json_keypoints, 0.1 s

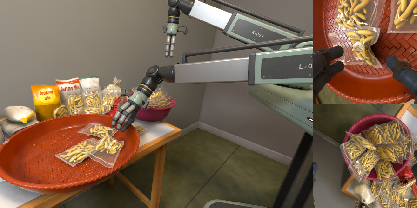R 563 -364 345, 0 0 -100, 0 100 0, 126, tips 0 -75 146, 12 74 147, -12 74 147. L 701 24 84, 40 53 -74, -9 -79 -61, 58, tips 0 38 146, 12 -36 147, -12 -37 147. Camera 536 554 374, 7 -94 -33, -99 -11 9
{"right": {"points": [562.6, -364.1, 465.2, 562.6, -437.1, 345.2, 562.5, -291.0, 345.3], "thumb": [0.0, -74.9, 145.6], "index": [11.5, 73.6, 146.7], "middle": [-11.5, 73.6, 146.7]}, "left": {"points": [652.4, -40.1, 173.7, 697.4, -6.9, 60.6, 704.3, 54.2, 107.9], "thumb": [0.0, 38.0, 145.8], "index": [11.5, -36.5, 147.0], "middle": [-11.5, -36.7, 146.8]}}

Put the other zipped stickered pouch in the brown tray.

{"right": {"points": [562.4, -364.0, 465.4, 562.4, -437.0, 345.4, 562.3, -290.9, 345.4]}, "left": {"points": [637.3, -46.2, 190.1, 679.4, -19.5, 74.2, 701.2, 38.3, 121.6], "thumb": [0.0, 37.7, 145.8], "index": [11.5, -36.4, 146.9], "middle": [-11.5, -36.5, 146.5]}}
